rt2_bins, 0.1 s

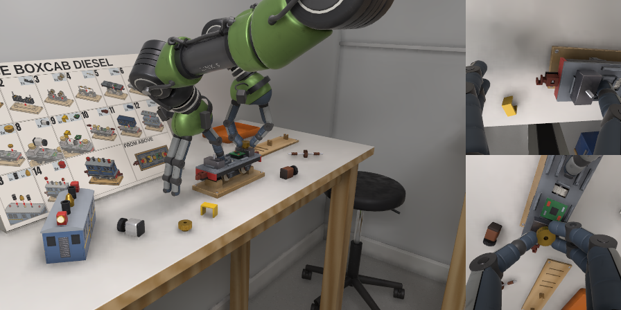R 550 -49 88, 5 1 -100, 90 43 5, 13, tips 0 -15 144, 12 15 146, -12 16 146. L 558 107 56, 1 -14 -99, -3 -99 14, 126, tips 0 75 145, 12 -75 147, -12 -74 146. Base. Camera 26 689 351, 58 -76 -31, -79 -61 2

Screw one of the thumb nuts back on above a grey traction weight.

0 128 128 128 128 128 84 255 128 128 128 128 128 128 128 129 128 128 128 128 128 128 128 17 128 128 128 128 128 128 128 128 128 128 128 128
